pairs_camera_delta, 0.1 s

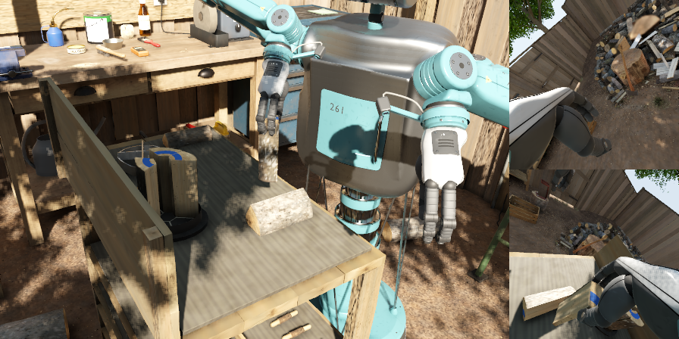R 41 -99 995, -2 88 47, -35 43 -83, 44, tips 14 15 124, 22 73 126, 4 75 125. L 254 78 659, 2 91 41, 16 -41 90, 47, tips 16 -15 125, 21 -78 126, 4 -78 126. Base. Camera 620, 2 -88 -48

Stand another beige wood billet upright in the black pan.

R: position x=-33 y=-11 z=+19 rotation rx=+0.1 ry=+8.3 rz=+5.0 grip=-15 thumb thumb_x=+1 thumb_y=+15 thumb_z=-2 index index_x=-1 index_y=-8 index_z=-2 middle middle_x=+0 middle_y=-6 middle_z=-1 | L: position x=+0 y=+0 z=+0 grip=+1 thumb thumb_x=+0 thumb_y=+0 thumb_z=+0 index index_x=+0 index_y=-1 index_z=+0 middle middle_x=+0 middle_y=+0 middle_z=+0 | base forward=+0 left=+0 turn_left=+0.0
